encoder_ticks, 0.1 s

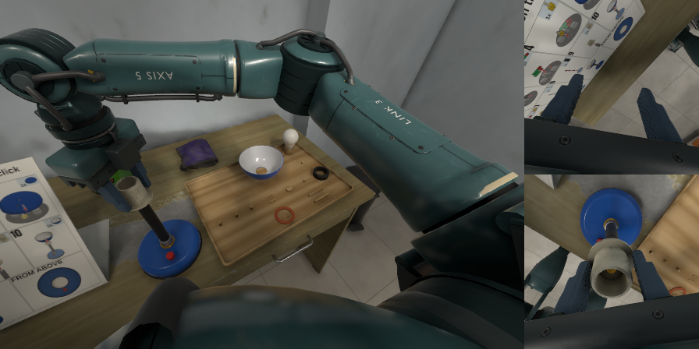R joints 100 -3 -86 81 -81 95 -152, 407 99 223, 0 0 -100, 83 -56 0, 47. L joints 115 73 -88 108 105 -111 -20, 381 360 300, 1 0 -100, -86 -52 -1, 64. Torso joints 321. Base. Head -22 45. Camera 105 -30 501, 66 -26 -71, -37 -93 0
3185,2019,1071,2964,1126,3132,315,47,3356,2876,1043,3282,3247,785,1819,64,321,0,0,2048,1800,2559

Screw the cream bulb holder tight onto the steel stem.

3182,2020,1074,2965,1123,3134,252,7,3356,2875,1043,3282,3247,785,1819,64,321,0,0,2048,1801,2559
